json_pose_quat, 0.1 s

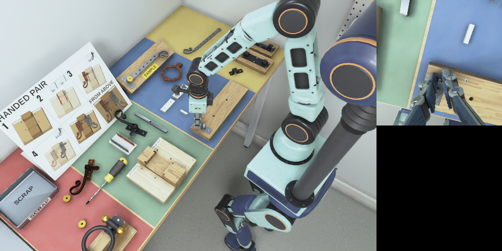R 363 106 43, 0 0 -100, 61 -79 0, 13. Base. Camera -68 633 1045, 37 -41 -83, -74 -67 -1
{"arm": {"position": [0.363, 0.106, 0.043], "rotation": [0.002, 0.946, 0.325, -0.001], "gripper": 0.013}, "base": [0.000, 0.000, 0.000]}

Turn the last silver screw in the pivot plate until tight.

{"arm": {"position": [0.361, 0.107, 0.043], "rotation": [-0.002, 0.885, 0.465, -0.003], "gripper": 0.000}}
